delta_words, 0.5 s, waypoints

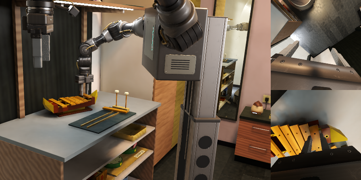R -306 485 1795, 0 100 0, 74 0 67, 27. L -247 121 777, 0 100 0, 13 0 -99, 110. Base. Camera 588, 1 24 97, 100 -5 0

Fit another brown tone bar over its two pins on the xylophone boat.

R down 12 tipaway 0 close 26 L right 0 B500500500
